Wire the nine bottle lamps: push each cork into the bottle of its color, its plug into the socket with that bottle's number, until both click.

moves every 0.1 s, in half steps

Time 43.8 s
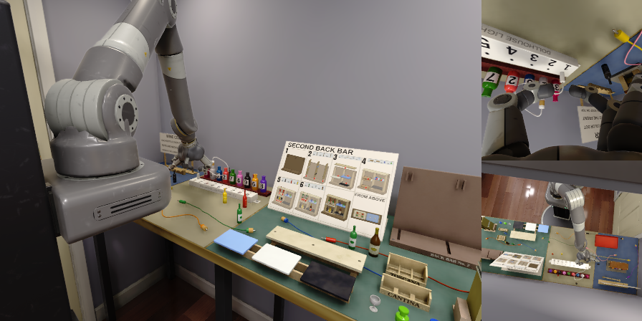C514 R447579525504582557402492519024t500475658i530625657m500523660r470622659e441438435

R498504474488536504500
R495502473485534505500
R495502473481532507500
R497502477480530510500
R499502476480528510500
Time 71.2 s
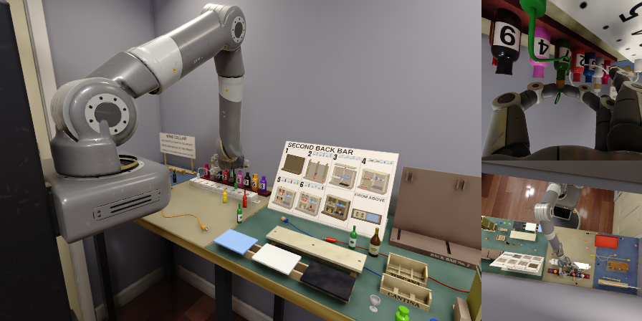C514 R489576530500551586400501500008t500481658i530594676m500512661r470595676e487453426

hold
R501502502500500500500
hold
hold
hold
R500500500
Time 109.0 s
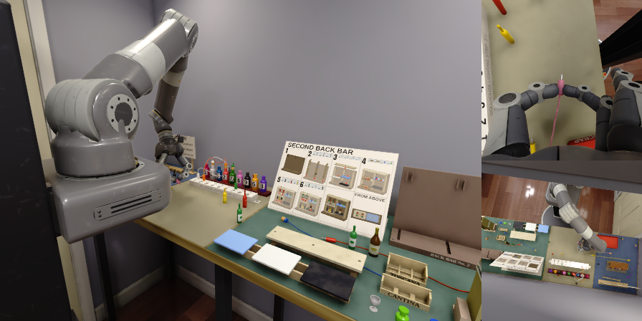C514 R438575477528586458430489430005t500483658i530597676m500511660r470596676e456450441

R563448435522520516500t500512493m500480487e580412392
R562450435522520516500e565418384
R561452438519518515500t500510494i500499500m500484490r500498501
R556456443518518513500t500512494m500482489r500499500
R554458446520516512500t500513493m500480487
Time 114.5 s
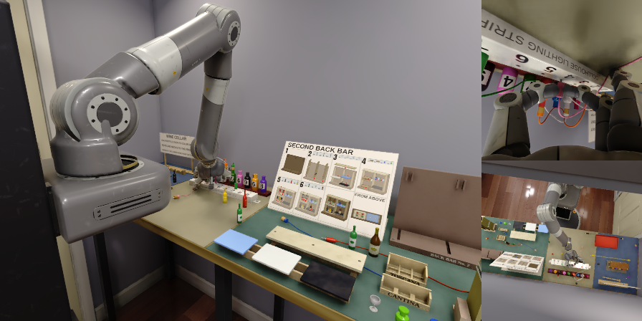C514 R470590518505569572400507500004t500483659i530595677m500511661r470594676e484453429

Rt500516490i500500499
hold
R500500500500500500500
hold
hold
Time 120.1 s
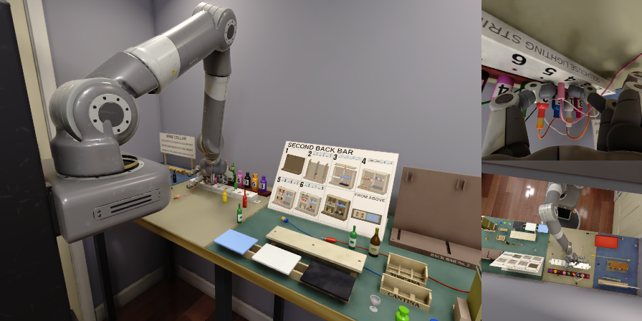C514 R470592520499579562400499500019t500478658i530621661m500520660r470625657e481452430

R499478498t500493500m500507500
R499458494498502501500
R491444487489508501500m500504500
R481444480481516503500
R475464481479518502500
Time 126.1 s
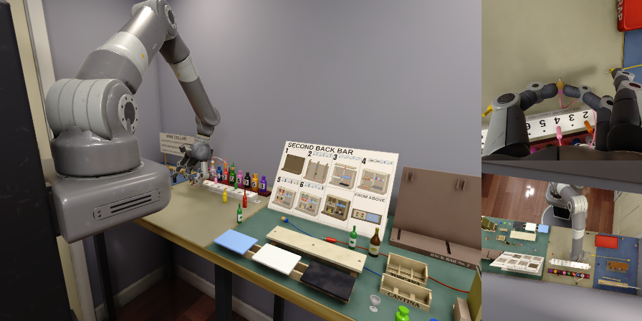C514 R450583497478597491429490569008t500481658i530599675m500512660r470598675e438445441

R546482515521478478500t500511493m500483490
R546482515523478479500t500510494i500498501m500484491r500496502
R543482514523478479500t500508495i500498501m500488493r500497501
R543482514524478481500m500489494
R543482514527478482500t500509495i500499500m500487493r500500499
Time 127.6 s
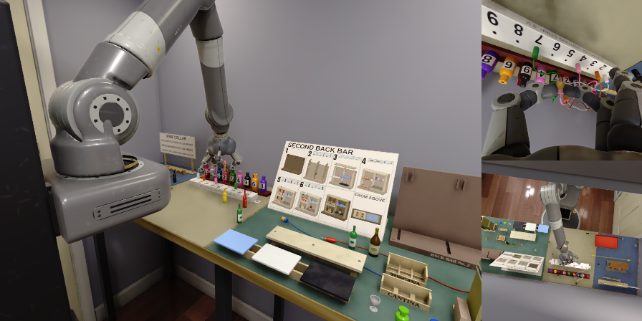C514 R482571509503586551401494515008t500481658i530595676m500512660r470595676e470432417

R527490509519488497500t500512492i500499501m500482489r500499501
R525490510519486497500t500511493m500483490
R529490508520486499500t500512492m500482489
R531488509522484500500t500514491m500480487
R535488512525482501500t500516490i500500499m500476485r500500499
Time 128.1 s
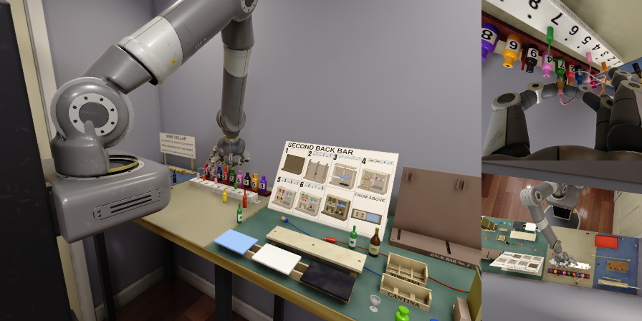C514 R490567513497575566400495501008t500481658i530594677m500512660r470594677e494440403

R539490516528478502500
R539492520528478502500t500517489m500475484
R535506529526482503500i500501500r500501500
R521522537520486504500
R509530536511492504500
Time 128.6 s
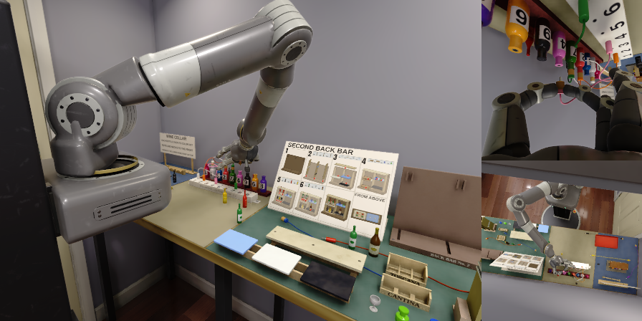C514 R498568521484560578402495483008t500481658i530595676m500512661r470595676e519466387

R498530528
R494518514502500499500t500516490m500477485
Rt500515491i500499500m500479487r500499500
Rt500511493i500497501m500484491r500497501
Rt500509495m500488494
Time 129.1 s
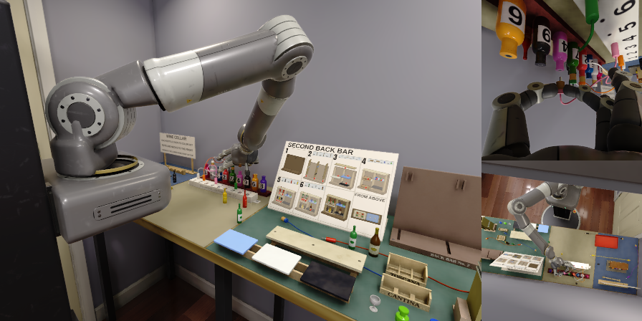C514 R498571523484559579402496483008t500481658i530593677m500512661r470593677e521472389

R500502500i500499500r500499500
R500510500499500503500i500501500r500501500
R500518500
R502516499
R500508500
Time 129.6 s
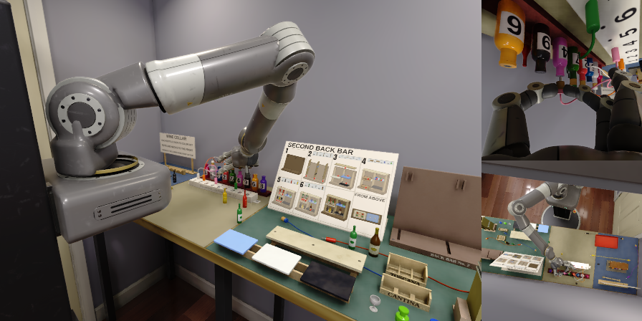C514 R498574523483559579402494483008t500481658i530593677m500512661r470593677e522475390

R500506500
R500506500
R500508500i500501499r500501499
Rt500510494m500486492
R499506498t500511494m500484491
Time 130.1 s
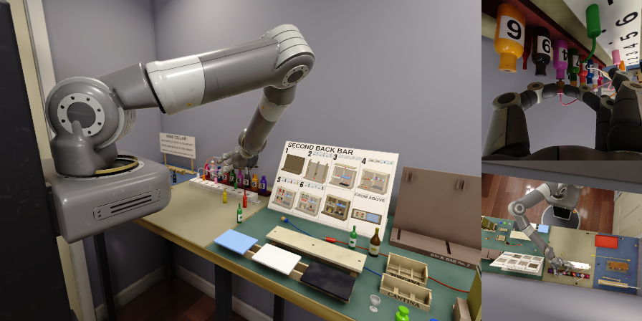C514 R498576523483559579402495483008t500481658i530594676m500512661r470594676e522476390

Rt500513492m500481489
Rt500514491m500479487
Rt500516490m500477485
Rt500517489m500475483
hold
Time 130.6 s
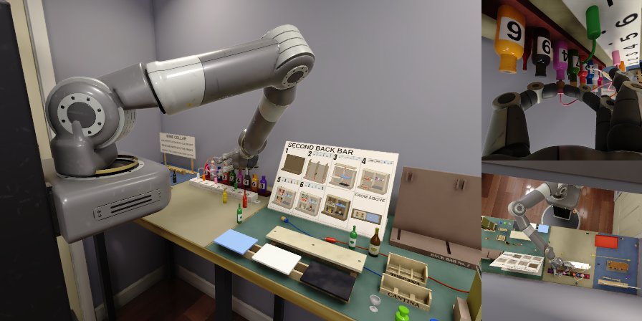C514 R498576523483559579402495483008t500481658i530594676m500512661r470594676e522477390

R498502501
R498506501
R498510501
R498512501
R498512501
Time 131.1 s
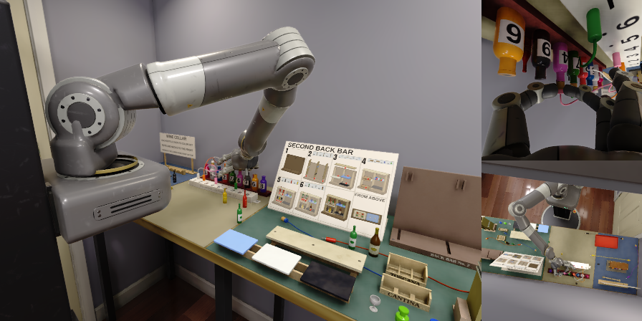C514 R498577524483559579402495483008t500481658i530594676m500513661r470594676e523478390

hold
hold
R501502502500500500500
hold
hold
hold
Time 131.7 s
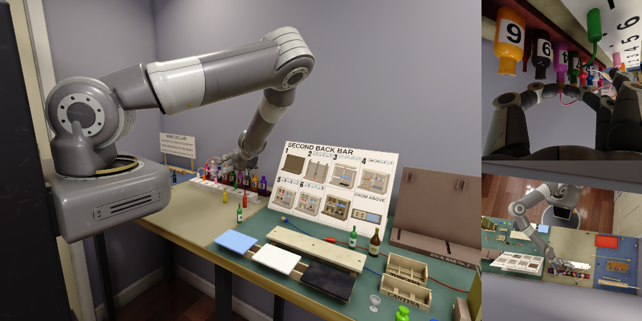C514 R498577524483559579402495483008t500482658i530594676m500512661r470594676e523478390

R500500500
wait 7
Rt500516490m500476484
R500504500t500508496m500487494
R498508501498500501500t500499500m500499500
R498510501t500498500m500501500
Rt500497500m500503500
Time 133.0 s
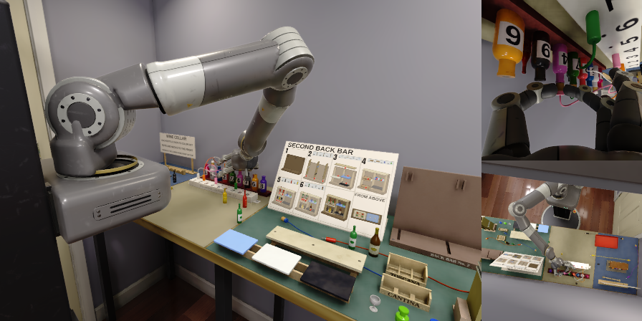C514 R498578523483560579402495483009t500480658i530594676m500513661r470594676e522477391

Rt500496500m500505500
Rt500493501i500510495m500510500r500510495
Rt500495500i500517491m500508499r500517491
Rt500499500i500522488m500505499r500517491
Ri500519487m500501499r500519487
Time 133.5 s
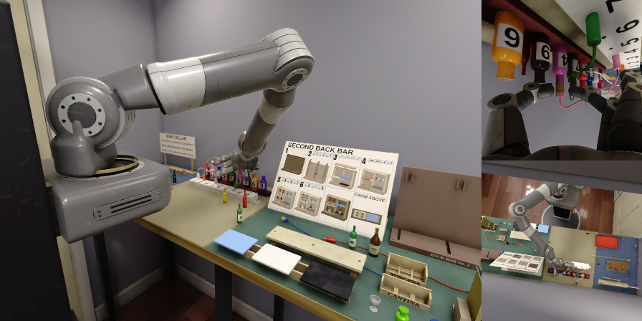C514 R498578524483559579402495483024t500475658i530613666m500522660r470610668e523478391

Ri500514490r500514490
Ri500508493r500511491
Ri500505496r500506495
Rr500503497
hold
Rr500501499
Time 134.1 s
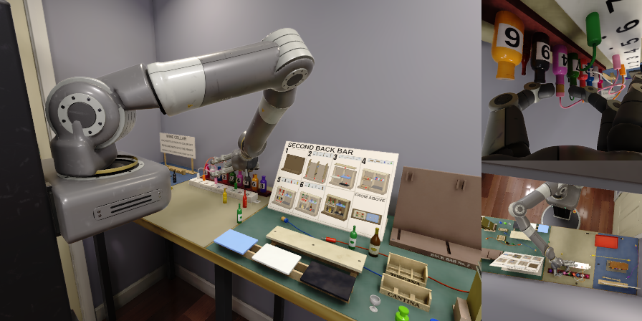C514 R498578524483559579402495483022t500476658i530624657m500522660r470624657e523478391

hold
hold
R501478497t500495500m500505500
R503452492500502500500
R511432481494508501500
R517426471489512501500
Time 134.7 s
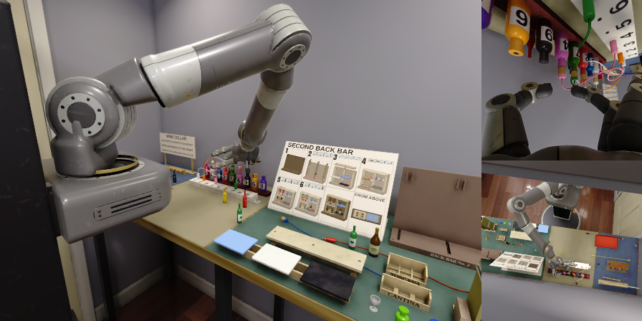C514 R500567521486561578401494487031t500472658i530624657m500526660r470624657e519468389

R524434468484518499500
R530448462479524499500
R534456461477528503500
R537458457475528504500
R540458455475530504500
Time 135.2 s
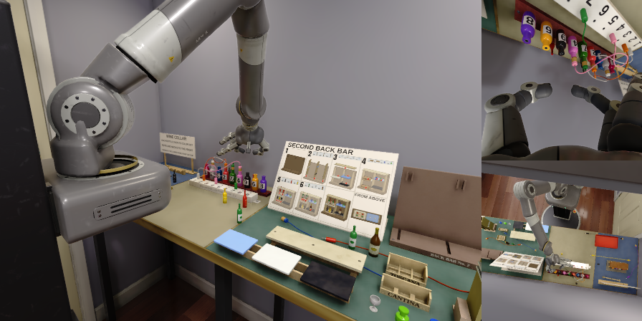C514 R508555510500574567401492509032t500471658i530624657m500527660r470624657e498437391

R540458455476530505500
R539458458477530507500
R541458457475530508500
R540456455476530510500e420464524
R540454455477530512500
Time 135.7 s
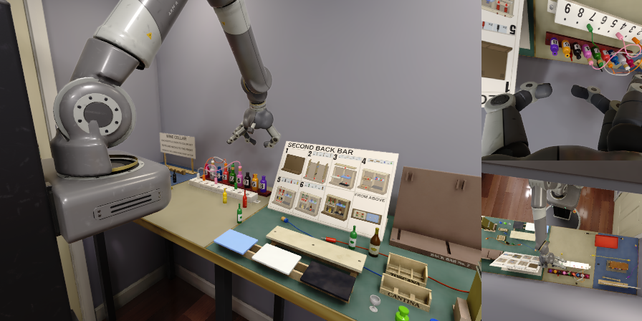C514 R520542496511588546410489541032t500471658i530624657m500527660r470624657e474422396

R540456455478530513500
R542460454478530513500
R542462454480530514500
R541464452481532516500
R545470451485534514500
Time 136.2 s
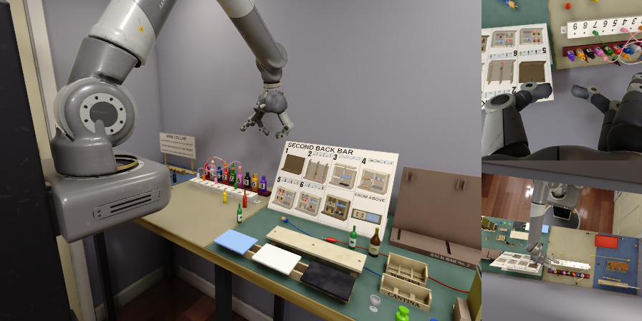C514 R531531483508596528428487568032t500471658i530624657m500527660r470624657e468420397

R546480450488534511500
R545490448491536509500
R544496449496536506500
R545498448497538504500
R545500448497538504500
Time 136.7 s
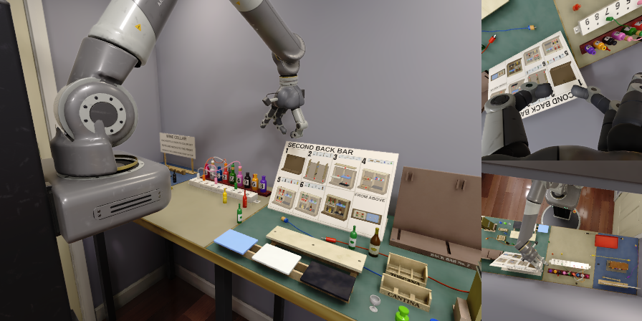C514 R544529469510598519457487589032t500471658i530624657m500527660r470624657e469420396

R544500449497538504500
R544500449500536504500
R544500449500536504500
R545500448499538503500
R545502448499538503500
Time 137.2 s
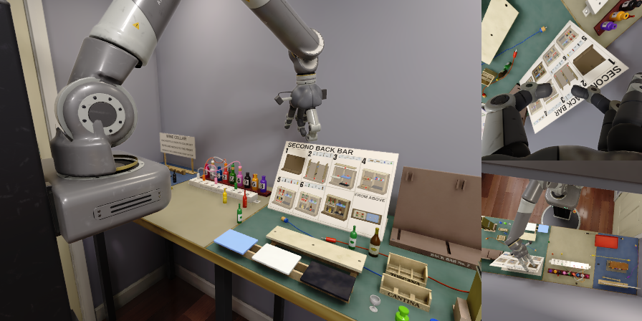C514 R555529456512598516489486598032t500471658i530624657m500527660r470624657e472421395

R544500449500536504500
R544500449500536504500
R544500449500538504500
R544500449502538504500
R545500448502536504500
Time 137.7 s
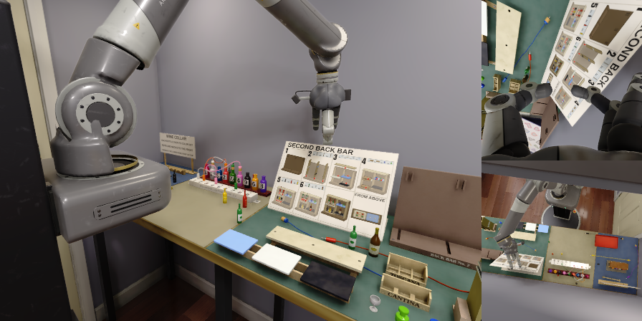C514 R569529440513599512529485595032t500471658i530624657m500527660r470624657e476423394

R545500446502536504500
R544500449501538502500
R544500449501538502500
R544498449504536503500
R544500449504536503500
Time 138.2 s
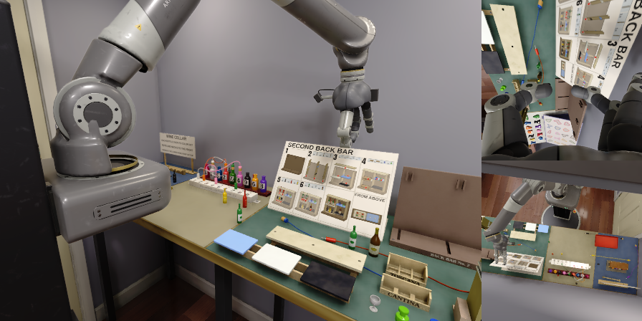C514 R581529425513599509561485578032t500471658i530624657m500527660r470624657e482426393

R545500446503538501500
R544500449503536501500
R544500449504536503500
R544500449504538503500
R544502449503538501500e524522504
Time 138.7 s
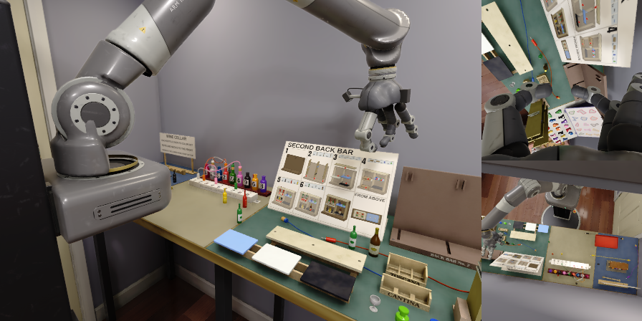C514 R593529411514599507585485550032t500471658i530624657m500527660r470624657e490431392

R542504450504536500500
R539510453504536500500
R539520453504538500500
R537530457504536498500
R532540461504536498500
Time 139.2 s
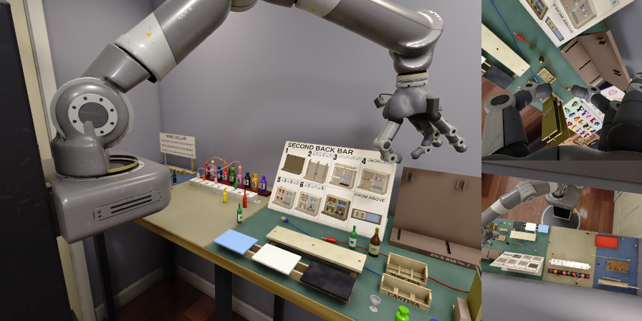C514 R604535398516599506597483516032t500471658i530624657m500527660r470624657e498438392

R531546464504538498500
R531548464504538498500
R530548462504536498500
R529548463504536498500
R529550465504536498500
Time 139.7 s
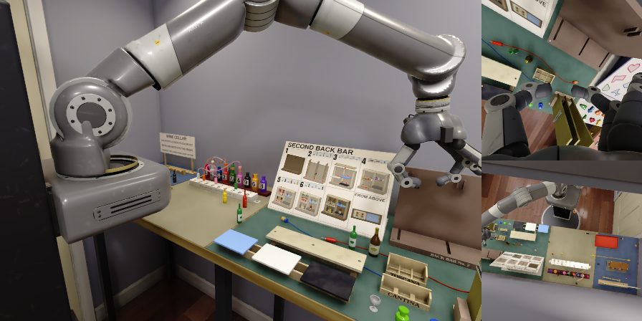C514 R613548388518598503596483480032t500471658i530624657m500527660r470624657e506447392

R529548465503538496500
R529550465504538496500
R529548465504536496500
R529548463503536496500
R529548465503536496500
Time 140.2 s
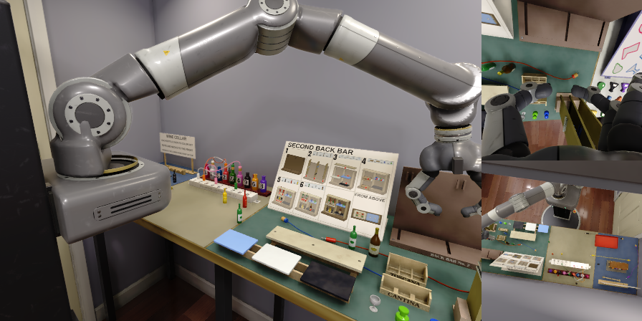C514 R621562378521598499582482446032t500471658i530624657m500527660r470624657e514459392

R529548465503536496500
R529550463502538495500
R529550463502538495500
R529548465502536495500
R531548464502536495500
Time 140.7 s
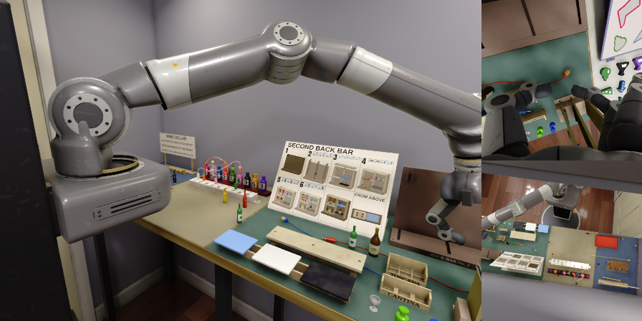C514 R629576367522597494557481420032t500471658i530624657m500527660r470624657e522474390

R530558467502536495500
R527572469500532496500
R520574477500524496500
R508560489
R501536497
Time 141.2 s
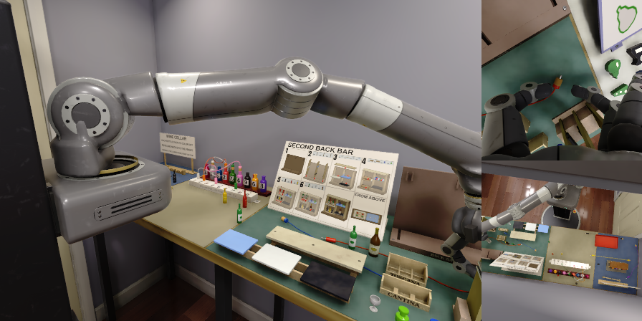C514 R635593361523597489538481410032t500471658i530624657m500527660r470624657e527492386

R498514501
hold
R500500500500500500500
R500500500
hold
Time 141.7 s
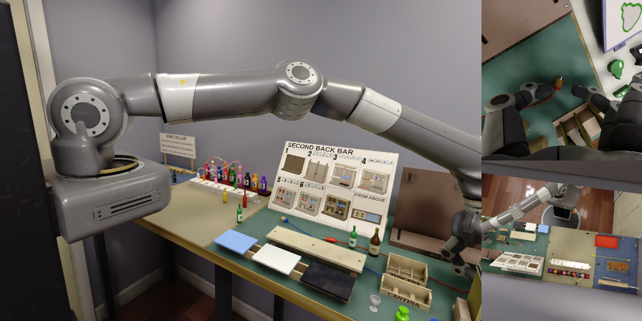C514 R635594361523597489538481410032t500471658i530624657m500527660r470624657e527493386

R500504500t500508500m500495500
R501516502
R501522502500498500500m500495500
R501522502m500495500
R500516500m500495500
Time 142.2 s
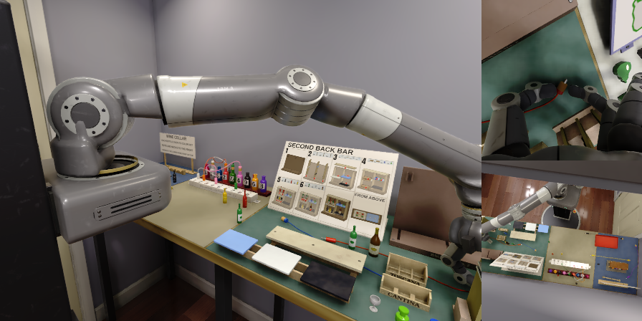C514 R635599362523597489539481410019t500479658i530624657m500521660r470624657e528496385

Rt500502500m500495500
Rt500502500m500495500
Rt500503500m500495500
Rt500499499m500499499
Rt500505497i500498502m500491495r500497503
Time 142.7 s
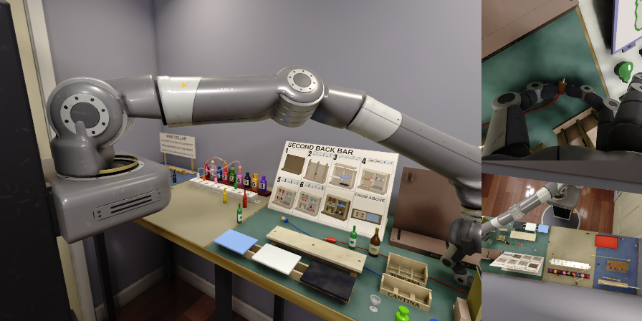C514 R635599361523597489539481410012t500480658i530624657m500516660r470624657e528497385

Rt500510494i500495505m500483489r500494505
Ri500491507r500493506
Rt500508497i500491507m500489495r500492506
Rt500506497i500492506m500491496r500492506
Ri500492505r500492506
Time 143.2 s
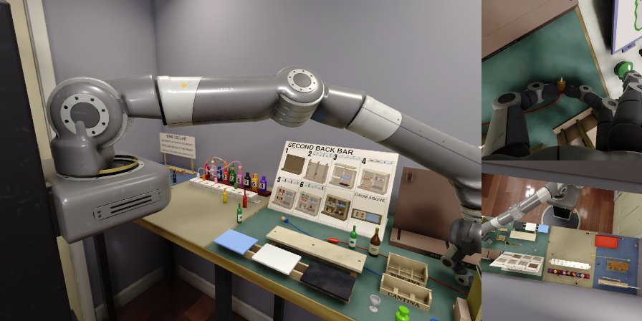C514 R635599361523597489539481410008t500482657i530613666m500513659r470614665e528497385

Rt500506497i500492505r500492505
Rt500507497i500492505m500490495r500492505
Ri500492505r500492505
Ri500492505r500492505
Ri500493504m500489495r500492505
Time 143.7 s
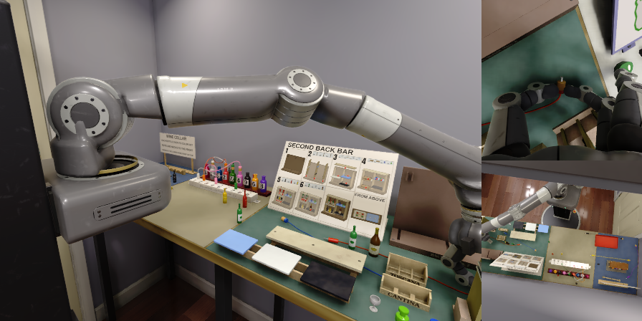C514 R635599361523597489539481410008t500482657i530602673m500514659r470604672e528497385

Rr500493504
R499494503
R498484505
R496474511500498500500
R496470515500496500500
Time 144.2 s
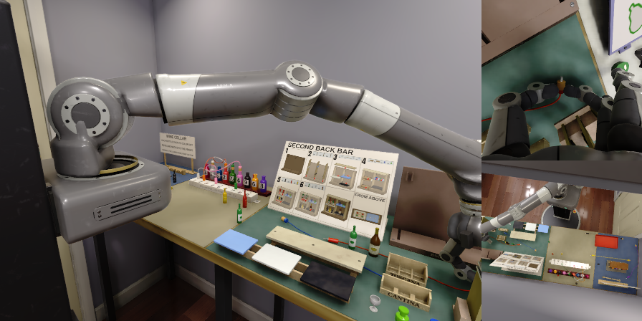C514 R634595363524597490540481410008t500482658i530598675m500513660r470597676e527494386

R496466522502496499500
R496462527502494499500
R495454534502492499500
R491446540502492499500e482456527
R487436545504490498500e480448530
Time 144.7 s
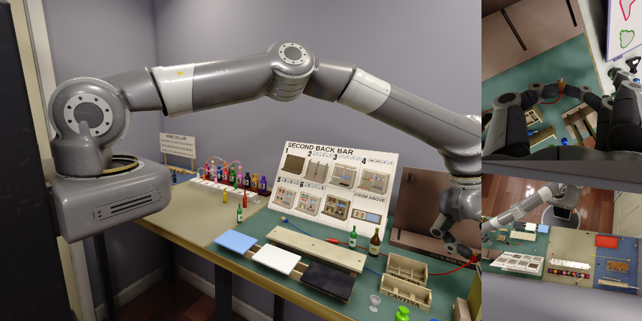C514 R633584371525596493545482412008t500482658i530598675m500513660r470597676e524483392

R483432551504486498500
R481430556503484496500
R478428563504482496500t500508496i500499500m500488494
R474428569505480497500i500498500r500499500
R472428570506478499500t500508495m500487493
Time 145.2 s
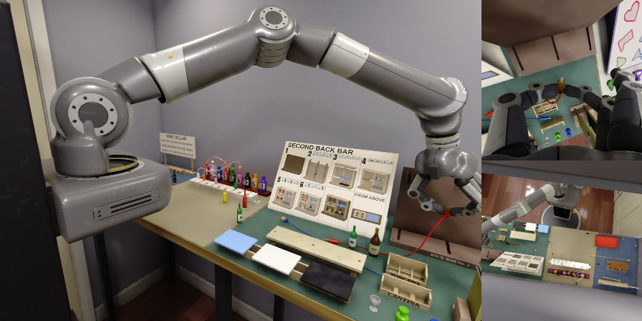C514 R627562390530595502559483421008t500482658i530596675m500513660r470596676e515465399

R467430568506478499500t500510494i500498501m500484491
R461434569504476500500t500512493m500482489r500499500
R454436568504474500500t500513492m500480487
R449440568505472502500t500514491m500478485
R445442564505472502500t500515490m500477484
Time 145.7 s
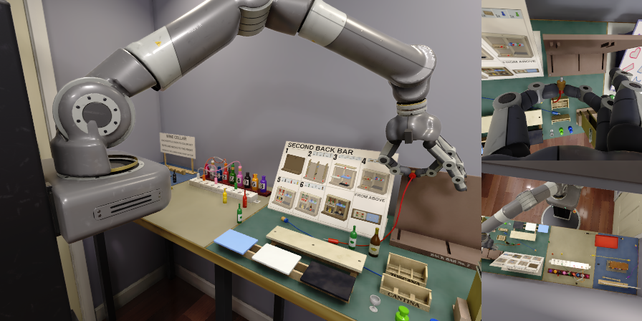C514 R614545409529595514577486438007t500483658i530595676m500513660r470595676e503447401

R440444559504472503500t500516490m500475484
R433446558501470506500
R429448554499468507500
R427446546498468505500
R427442537496470506500
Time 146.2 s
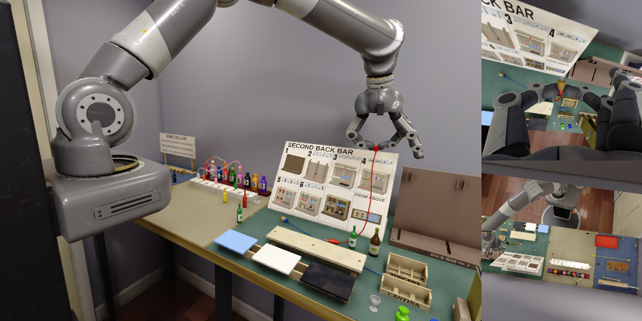C514 R595529424521595521592489463007t500483658i530595676m500513660r470595676e489433399

R429436531493470508500
R432434525490470507500
R432434521489470505500
R432432516489470505500
R434426511488470504500
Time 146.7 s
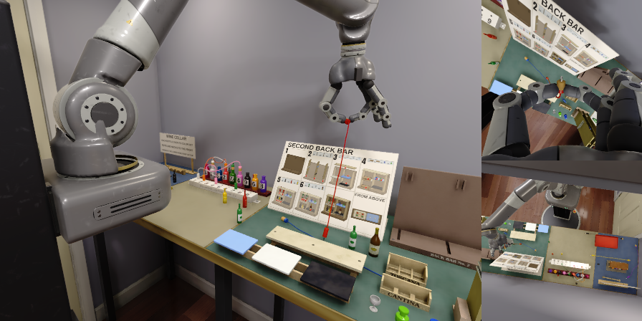C514 R575511430511598518599490492007t500482658i530595676m500513660r470595676e475423396

R437420507488470504500
R435420504486470503500
R430426504487472502500
R427438506489474501500
R425446506489474501500
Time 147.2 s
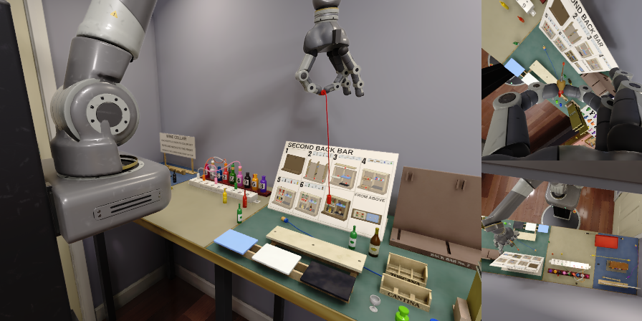C514 R556491431508599510598490520007t500482658i530595676m500513660r470595676e461415388

R424450509489476501500
R422454510490476498500
R415462514492476497500
R407470515493476499500
R403482520494476501500
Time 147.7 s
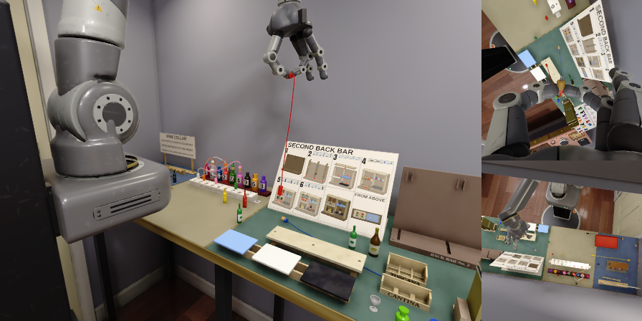C514 R532481435509599505590490543007t500482658i530595676m500513660r470595676e446409377

R399494522496478500500
R397498523497478499500
R395498522497478499500
R396500521496478500500
R397500523496480500500t500516490i500499500m500476484r500499500
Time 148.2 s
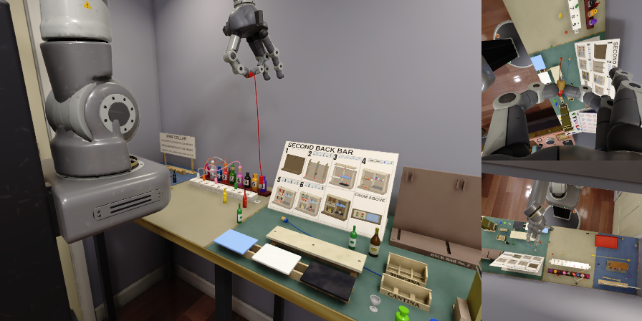C514 R503480441510599504578490561007t500482658i530595676m500513660r470595676e435407363

R397500523497480499500t500514491m500479486
R395502524497478499500t500513492i500499500m500481488r500499501
R401510521497478499500
R407522520499480498500t500511493m500483490
R421536517502482499500t500513492m500481488e499504476
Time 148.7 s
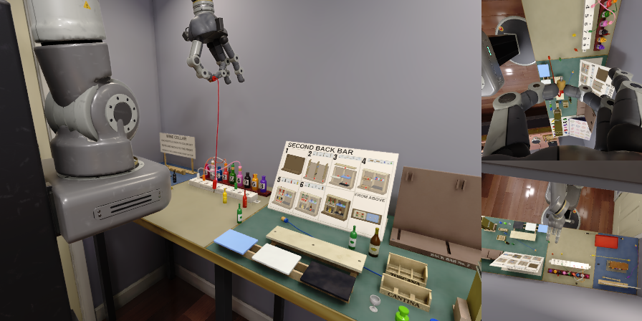C514 R475484447512599504564489576007t500483658i530594677m500513660r470594677e430408354

R435546513503484501500t500511493m500483490
R444550513503486501500t500513492m500481488
R445552514503486501500t500514492m500479487r500500499
R442560518503486501500t500516491i500501500m500477485r500501499
R444570522504486503500t500516490m500475484
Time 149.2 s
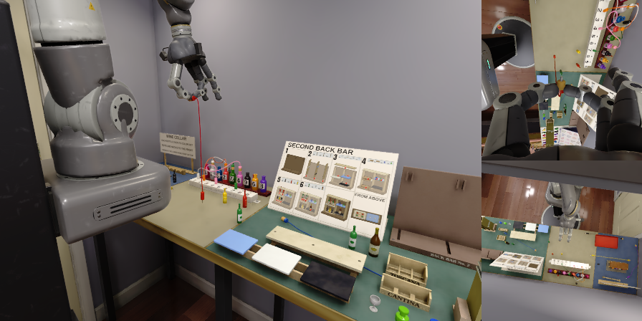C514 R459500451511599508553488584007t500483658i530594676m500513661r470594676e430408352

R454580525504488504500
R466588526507492505500m500475483
R471592526507494505500
R471592528507494505500
R470590533507494505500
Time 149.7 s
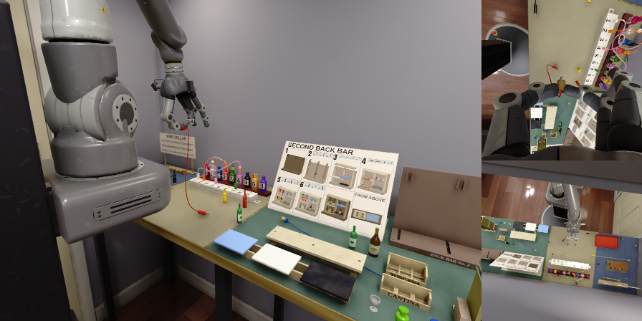C514 R449524459507599513547486587007t500483658i530595676m500513661r470594676e432408363

R466588539507494505500
R462586544507492505500
R461586547507492505500
R463586547508494507500
R463586547508494507500
